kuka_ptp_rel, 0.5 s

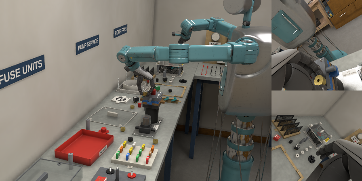R joints 110 62 -98 123 70 -115 129, 427 -361 270, 0 0 -100, 26 -97 0, 96, tips 15 -12 123, 24 105 124, 6 106 125. L joints 95 23 -101 43 123 -108 -135, 516 243 177, 0 0 -100, 91 41 0, 19, tips 15 -30 124, 24 -64 125, 6 -64 125. Torso joints 327. Base. Camera 166 1733 699, 25 -92 -32, -96 -27 4

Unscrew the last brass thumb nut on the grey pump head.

R: PTP_REL {A1 -0.04, A2 0.08, A3 -0.04, A4 -0.03, A5 -0.08, A6 0.09, A7 -0.08}
L: PTP_REL {A1 2.72, A2 23.71, A3 -1.65, A4 32.49, A5 5.77, A6 39.54, A7 54.06}
L: GRIP(2.0)
L: SET_thumb({thumb_x 0.7, thumb_y -6.0, thumb_z -1.5})
L: SET_index({index_x -0.5, index_y 2.3, index_z -0.9})
L: SET_middle({middle_x -0.8, middle_y 3.3, middle_z -1.2})
